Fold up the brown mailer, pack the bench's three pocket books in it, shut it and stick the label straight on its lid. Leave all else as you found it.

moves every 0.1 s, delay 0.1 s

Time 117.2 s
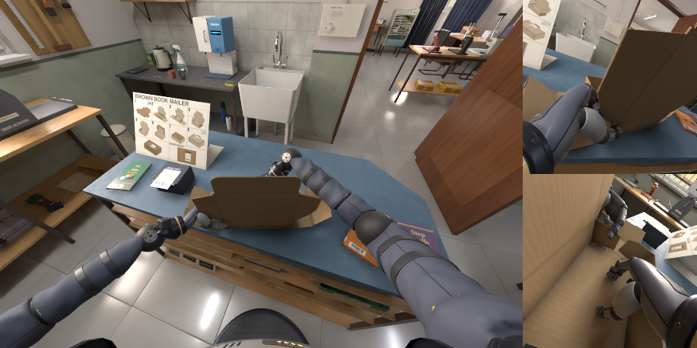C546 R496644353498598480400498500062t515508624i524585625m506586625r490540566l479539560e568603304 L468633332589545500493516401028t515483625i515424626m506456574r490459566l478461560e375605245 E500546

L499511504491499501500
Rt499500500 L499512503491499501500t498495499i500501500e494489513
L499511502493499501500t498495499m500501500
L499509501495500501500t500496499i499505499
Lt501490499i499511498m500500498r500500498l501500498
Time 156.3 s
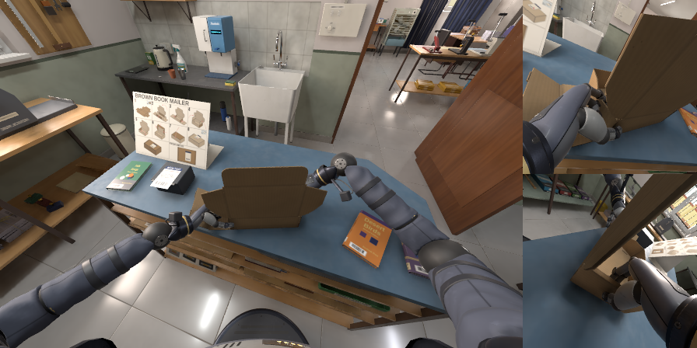C546 R529637347491600501401491496003t515537624i522555624m505555623r490543555l478542552e599604286 L472636333588547499497504400027t517482624i517426625m507456564r490458558l479459553e375604251 E500546

R502496500498500510500 Lm499499500r500499499l500499499
R503498500498500516500 Lt500491499
R504498501498500518500
R504499501498501518500
R503499500498501518500
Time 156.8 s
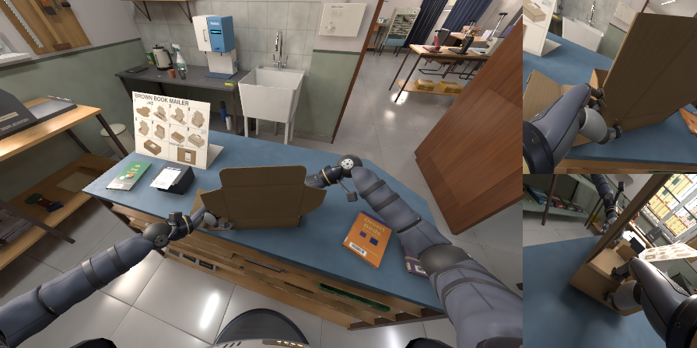C546 R529635347471596499404471495004t515536624i524555625m505555624r490544557l478542551e600607281 L471636333588547499497503400027t517482624i517426625m507455564r490457557l478458552e375604250 E500546

R502499500498501513500
hold
R499500501499500498500 Lt499492499i499504500m500500501
R498501500499500490500 Lr500501500l500501501
R496502499499500485500
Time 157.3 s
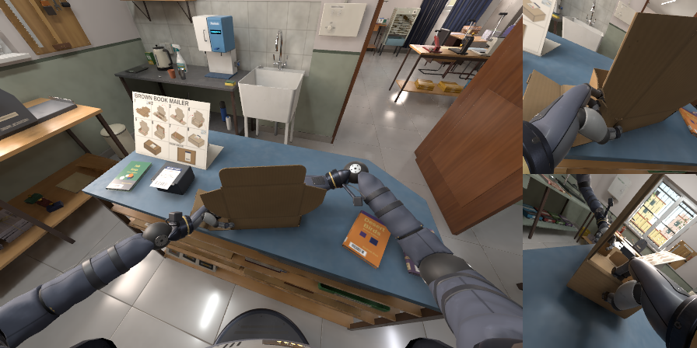C546 R530635347461592499408461496004t515536624i524556625m505556624r490544557l478542551e600609280 L472636333588547499497503400027t517482624i517426625m507455564r490457557l478458552e375604250 E500546

R496503499499500482500i496484492m500487492l501500500 Lt499493499r500500501
R497503499499500486500
R498502500
hold
hold
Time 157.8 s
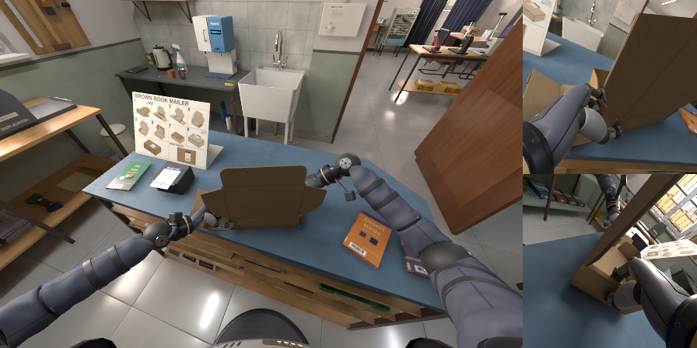C546 R530635347483598500402483497003t514537624i521555624m506555624r490543555l478542550e600605284 L472636333588547499497503400027t517482624i517426625m507456564r490457558l478459553e375604250 E500546

R499505500
R499509500
R499511500
R499512500499500499500
R499516500
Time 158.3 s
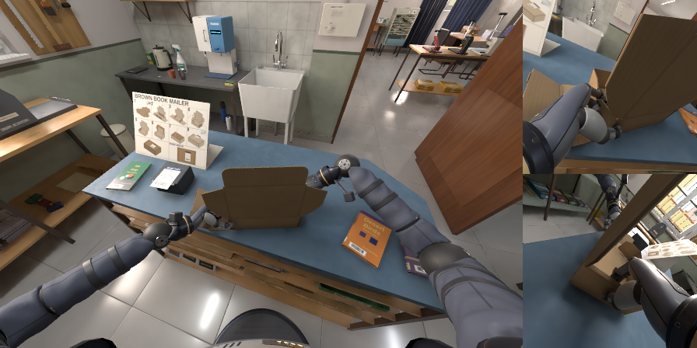C546 R529637347482598501402482496003t514537624i521555624m506555624r490543555l478542550e600605284 L472636333588547499497504400027t517482624i517426625m507456564r490457558l478459553e375604251 E500546

R499519500 Lt499494499m500500501l501500500
Lr500501500
R499519500 Li498504500m499500502l501500501
Lr500501501
hold
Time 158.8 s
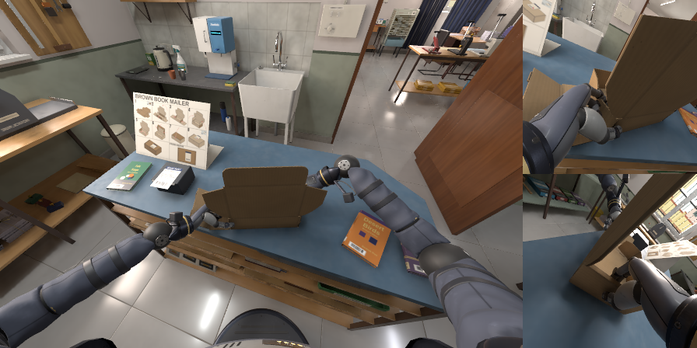C546 R529637348482598502402483496003t515537624i521555624m506555623r490543555l478542550e600605285 L472636333588547499497504400026t517481624i517425625m507456565r490458558l479459553e375604252 E500546

Rt503527488i499488495m500491495 Lt499494499i498507499
R500519500497500497500t501510497i500496499m500497499 Lt499493499i499509499m500499500r499499499l500500499
R500519500497500495500t500499500i500501500m500501500 Lm500499499r499499498l500499498
R501519500496500494500
R502518500496500495500r500500501 Lm500500499
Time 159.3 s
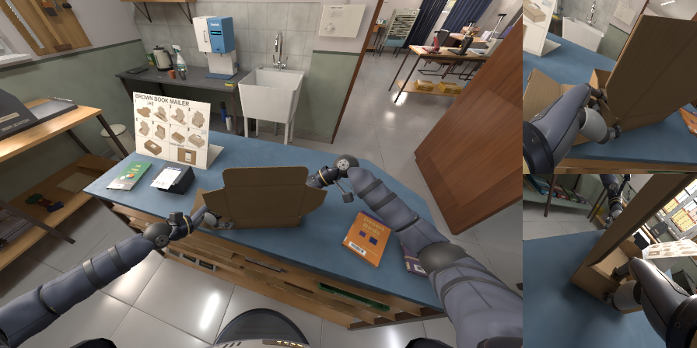C546 R529637348485599503401485496006t515535624i522556625m506556624r490543554l478542550e600605285 L472636333588547499497504400026t517481624i517425625m507456565r490458558l478459553e375604252 E500546

Rm500499500 Lt499494499i498506499
Rt500505499i502502500m500502501r500497512l501497509 Li498505499m499500500
R503518500496500498500t501509498i502499500m500499500r500497511l501498508 Lt499495500i498503500m499500501r500500501l500501501
Rt501514496i501497499m500497499r500499506l501500503 Lm500500502
Rt501513496i500496499r499502501l501501498 Lt499496500m500500503r500501502l501501502
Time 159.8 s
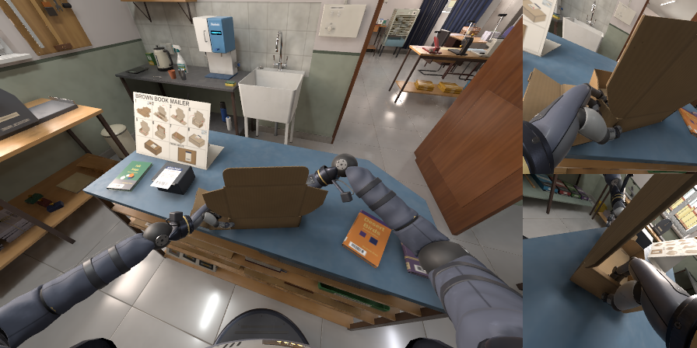C546 R530638348488599503401489496007t515536624i523558625m506558624r490540558l479539557e600604286 L472636333588547499497504400026t517482624i517425625m507456564r490458557l478459552e375604252 E500546

R501514499t501511497r499502500
R501508499495499499500t501509497i499497499m500497499r500501500l500500498 Lt499498499i498503499m499500503r500501502l501500502
R501500499496499501500t501508497i499498499m500498499r500501500l500500498 Lm499500504r500500502l500500502
R501494499497500502500t501506498i500499500m500499500l500500498 Lr500500502
R500490500l500501498e503494502 Lt499494499i499506499
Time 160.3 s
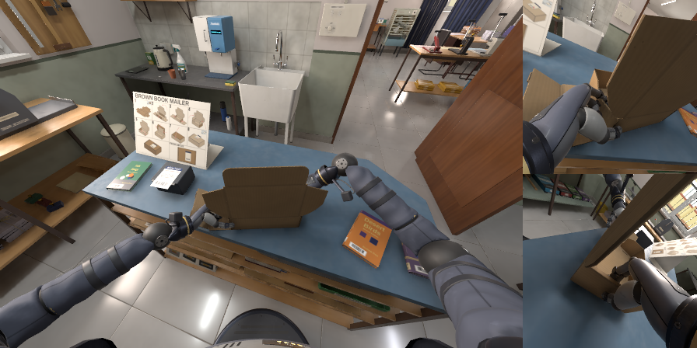C546 R530637347488599501401488495006t515536624i523557625m506557624r490543557l478540554e600604285 L472636333588547499497503400027t516482624i517424625m506458566r490459560l479460555e375604250 E500546

R500493501r500499501 Lt499488498i499512498m500498502r500500499l501500500
Lt500482497i500519497m500498500r500500498l501500498
Rt500505499r500499501l501500500 Lt500482497m500499499r500499497
Rt500504499m500499499r500499501l501500501 Lt500484497i499513498m500499498l500499498
R501502500t500503499i500499499r500499502l501499502 Lt500489498i499506499r500499497l500499498
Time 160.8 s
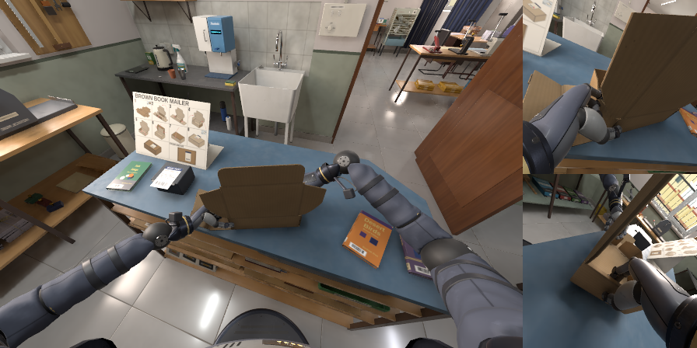C546 R530635347487599500401487496007t515536624i524558625m506558625r490542558l478541552e600603286 L472636333588547499497503400023t516481624i518429624m507457565r490458559l479460554e375604250 E500546

R501506500499500500500r500499503 Lt500491499i498502500m499499499
R501508500i500499500m500499500l500499502 Lt500493499i498500500m499499499
Rt501505499i499498500m500498499l500500501 Lt500495499i498500500m499499501r500500501
Rt501508498i499496499m500496499r500501499l500501499 Lt500496499i498501500m500500502r500501502l500501502
Rt501507498m500497498r500501498 Lm500500504r500501503
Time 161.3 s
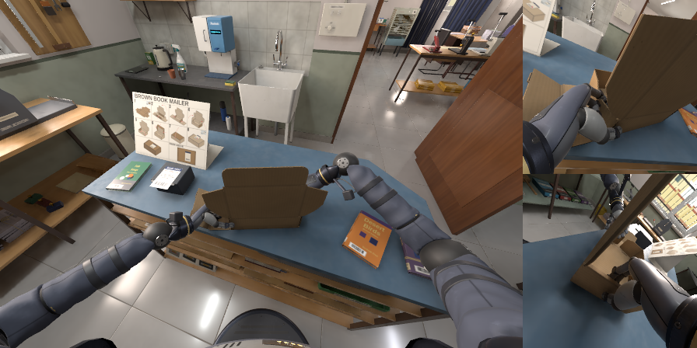C546 R530637347487599499401487496007t515536624i524558625m506558625r490541560l478540555e600604285 L472636333588547499497503400027t516482624i517426625m506456564r490458557l478459552e375604251 E500546

Rt501506499m500497499l500501498 Lt499493500i498505500
Rt501504499i500498499m500498499 Lt500489499i499509499m500499501r500499500l501500500
Rt501503499i500499499m500499499 Lt500488498i499512498m500499499r500499498l501499498
R500501501500500501500t500501500i500499500m500499500l500500501 Lt501490498i499509498r500499497
Rt500499500i500501500m500501500 Lt500492499i498505500m499499499
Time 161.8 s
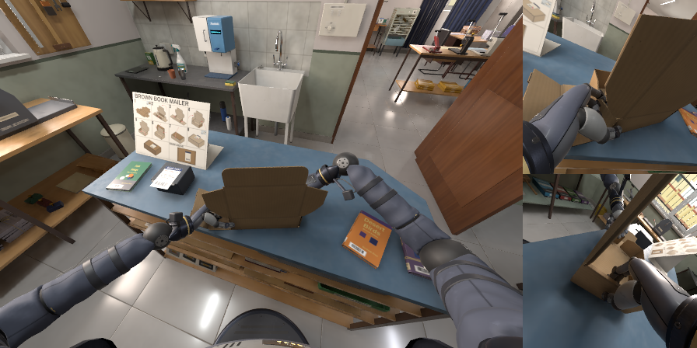C546 R530637347487599499401487496007t515536624i524558625m507558625r490542558l478541553e600604285 L472636333588547499497504400025t516481624i518428625m507456565r490458558l479459553e375604250 E500546

R500500500500500502500t500498500i500502500m500502500 Lt500494499i498502500
Rt500497500i500503500m500503500 Lt500495499i498501500m500500501r500500501l500500501
R500500500500500502500t500496500i500504500m500504500 Lt500496500i498502500m500500502r500501502l500501502
R500498501t500489500i500511500m500511500r500499503l500500502 Lm500500503r500501503
R501489501t500482499i500518500m500518500r500498504 Lt500494499i498504499
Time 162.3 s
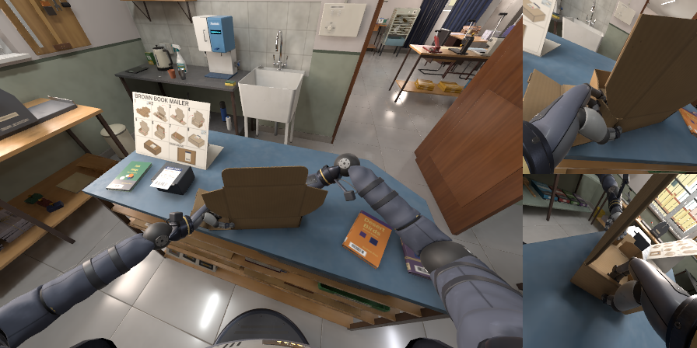C546 R530637347484599499401484496016t515531625i524562625m507562625r490542559l478541554e600604285 L472636333588547499497504400027t516482625i517425625m507456565r490458559l478459553e375604251 E500546

R500479501t500484500m500516501r500498504l501498503 Lt500495499
R500473501i500509500m500509500r500499503l501498503
R500473500l501499503 Lt500493499i499505500
R500473500r500500502 Lt500491499i499507500m500499500r500499498l500499499
R500474501r500500502 Li499508499m500499499l500499498
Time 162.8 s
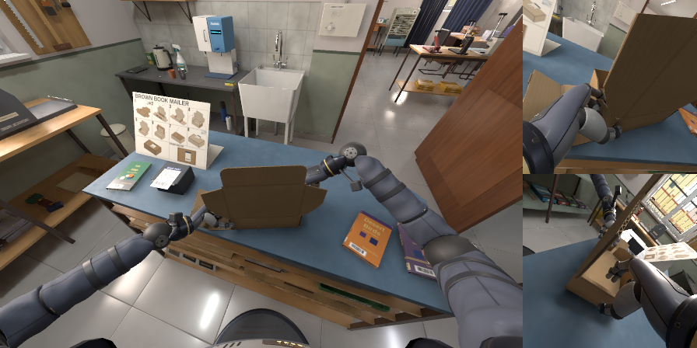C546 R530625347484599499401484496051t515514625i524580625m507580625r490540564l479539558e602601287 L472636333588547499497504400026t517482624i517425625m507457565r490459560l478460554e375604250 E500546

R500483501l500500501 Lt500492499i499507499r500499497
Lt500493499i498504499
Lt500494499i498502500r499500500
Lt500495499i498501500m499500502r500501501l501500501
R497501501499500500500 Lm499500503r500501502l501501502
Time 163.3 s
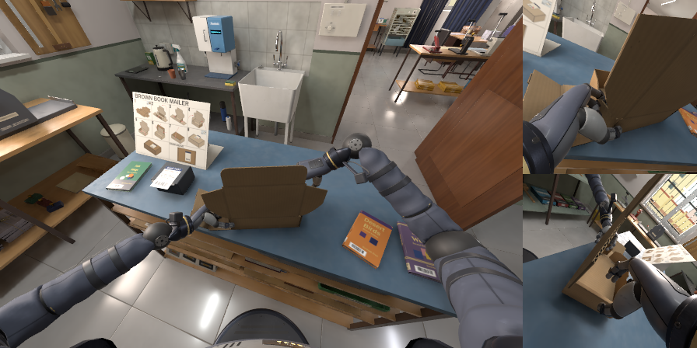C546 R530619347484599499401484496051t515513625i524580625m507580625r490540566l479539560e602598289 L472636333588547499497504400026t517482624i517426625m507456564r490458557l478459552e375604250 E500546

R478504505495500495500 Li498503500
R458509509490499488500 Lt499493499i498506499
R453516510489499487500 Lt500491499i499509499m500499500r500499499
R462522508491499490500 Lt500490499i499511499m500499499r500499498l500499499
R480530504495499494500 Li499509499m500499499l500499498
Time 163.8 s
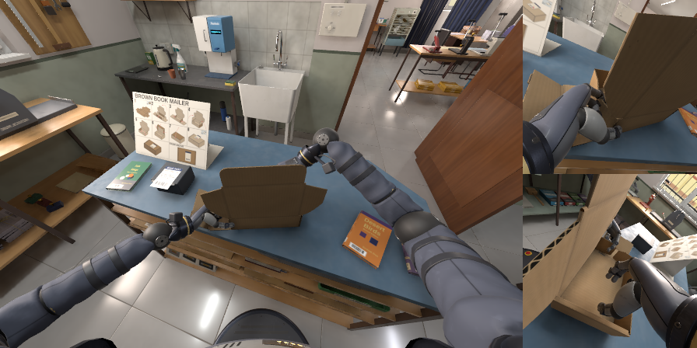C546 R514625349500599484400499496051t515513625i524580625m507580625r490540566l479539560e586597302 L472636333589546499497504400025t517482624i517427625m507456565r490458558l479459553e376604250 E500546

R495536501498500498500 Lt499491499i498506499m500499499r500499498
R501536500 Lt499493499i498503499
R500530500 Lt499495499i498501500m500500501r499500500
R499523500 Lt500496499i498500500m499500503r500501502l500501502
R500518500 Lm499500504r500501503
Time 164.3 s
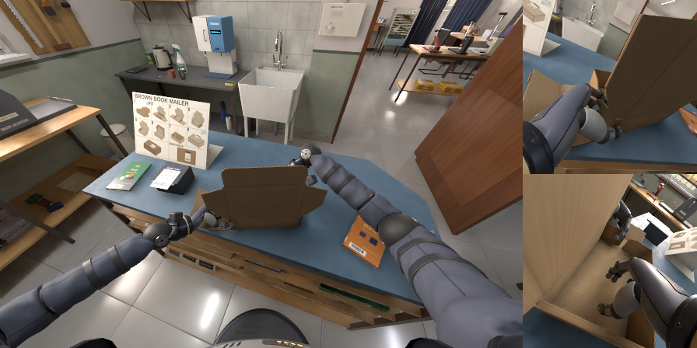C546 R512641350501598482400501496051t515513625i524580625m507580625r490540566l479539560e581601300 L472636333588547499497504400027t516482624i517426625m507456564r490457557l478459552e375604250 E500546

R500514500 Lt500495500i499504500l500501502
R501513501 Lt500492499i499508499m500499502
R501511501m499501501 Lt500488498i499513498m500499500r500500499l501499499
Rm499502502 Lt500490498i499512498m500499498r500499497l501499498
Lt500492499i499509499
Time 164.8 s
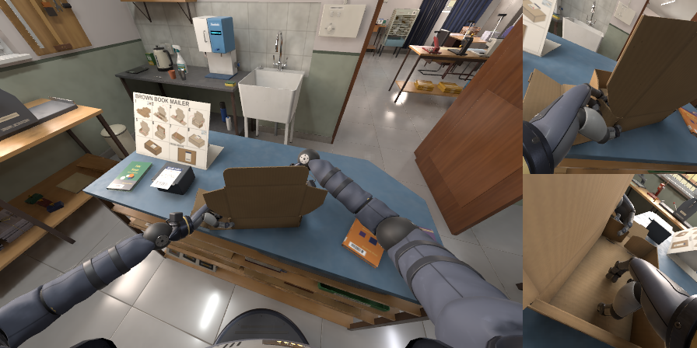C546 R512644350501599483400500495051t515513624i524580625m507578624r490540566l479539560e581603300 L472636333588547499497504400024t517480624i518426625m507456565r490458559l479459553e375604251 E500546

Rm498503502 Lt500494499i498505500m500499498l500499498
Rm498504503 L501504500499500500500t500495499i498502500m500499500l500499500
L503499499504500499500t500496500i498501500m500500502r500501501l500500501
Rm498505503 L505492498510500498500t500498500i498501500m499501503r500501503l500501502
L504486497512500498500i498501500m499501504r500501503l500502503
Rm498506503 L501484497512500497500i499500500m499500504r500501503l501501503
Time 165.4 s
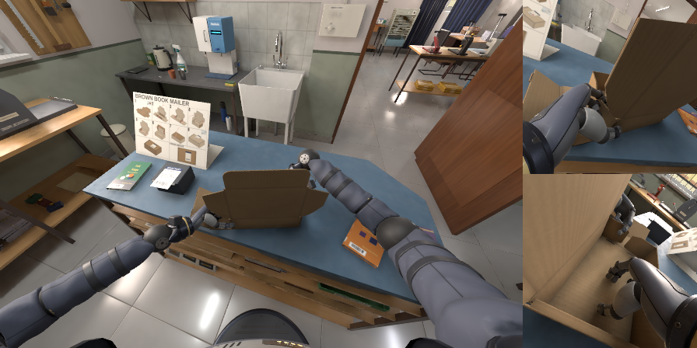C546 R512644350500599483400500495051t515512625i524580625m507578624r490540566l479539560e581603300 L473634332589546502497511401025t516481625i516426625m507456565r490458558l478459553e375604250 E500546

Rt500502499m498507503 L497486498510501496500t499501500i500498500m500501507r500501505l501501505
R502511501 L492486498508501496500m500500506r500501505
Rm498507503 L483485498505500497500t499502500i500499500r500501504l500501503
Rt500501500 L477484497503501498500
Rm497508504 L470482499502501499500l500500501
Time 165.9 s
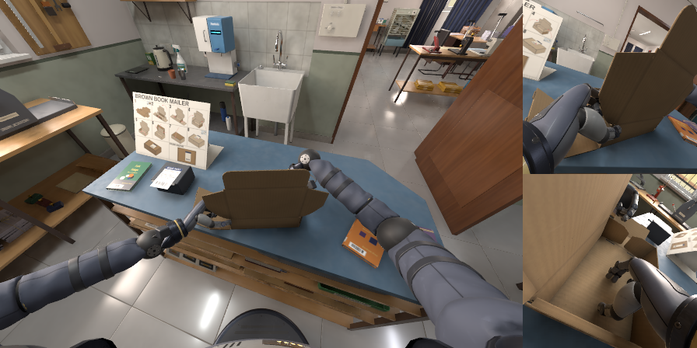C546 R511644350499599483400499495050t515514624i524580625m507578624r490540566l479539560e581603299 L469625330591540509497529404025t515481624i515425625m506456574r490460565l479461559e367589255 E500546

Rm497508504 L465481501502501500500
Rt500500501m497509504 L469484504507505504500
L477488507513510508500
Rt500499500m498510503 L483490509517514511500
Rm498511503 L485492510519515512500
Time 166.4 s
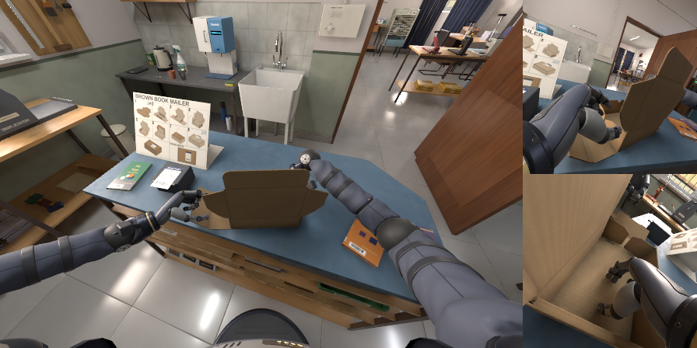C546 R512644350499599483400498495049t515514624i524580625m506578625r490540566l479539560e581603300 L453616331590543508488540409026t515481624i515425625m506456574r490460566l479461560e361571254 E500546

L486492510520515512500
Rm498511503 L486492509521516512500
Rm498511503 L486492509521516513500
Rm498512503 L486492510521515513500
L487491510521515512500
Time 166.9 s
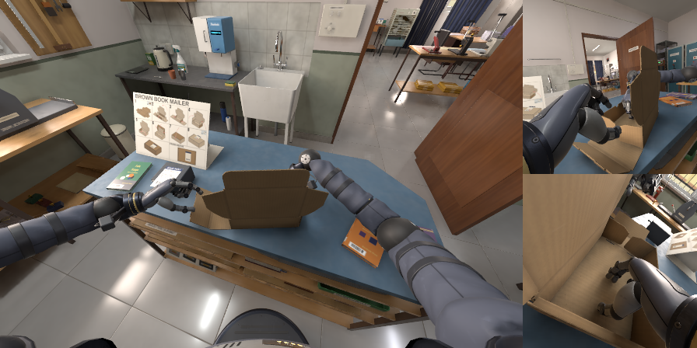C546 R512644350499599483400498495051t515514624i524580625m506579625r490540566l479539560e581603300 L445612334579561504454564438026t515482624i515425625m506456574r490460566l479461560e361567257 E500546

L487492509520515512500
Rm498513503 L486492509520515513500
L487492509520515512500
L491495507513510508500
Rt500499501
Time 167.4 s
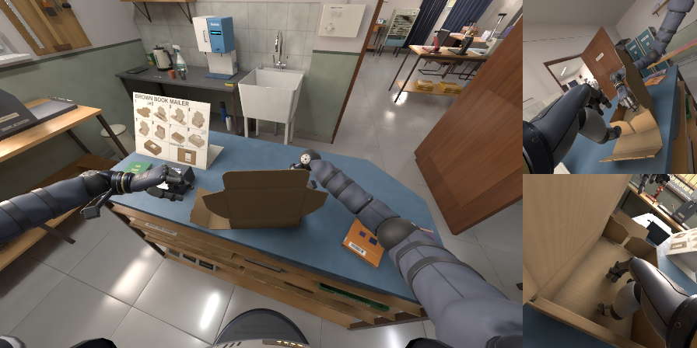C546 R512644350499599483400498495051t515514624i524580625m506579625r490540566l479539560e581603300 L437607338565575510427566481026t515482624i515425625m506456574r490460566l479461560e362566262 E500546

Rm497513504
Rm497514504
Rt501499500
hold
Rt501499500 L500502503
hold
Rt499500500m498515503
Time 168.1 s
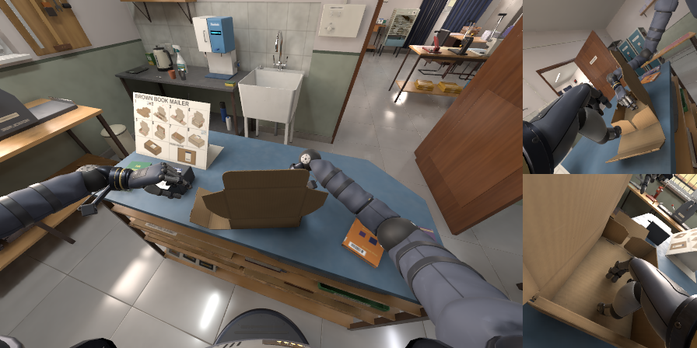C546 R512644350499599483400498495051t516513625i524580625m506579625r490540566l479539560e581603300 L437607338563577511425564486026t515482624i515425625m506456574r490460566l479461560e362566263 E500546

hold
L500502503
hold
Rt499500499 Li500499501m500500501
Lt500506501i501492501m500499507
Rm497516502 Lt500517501i502485501m499488532
Lt500525499i507475499m499460547
Lt500524498i506481499m500446539
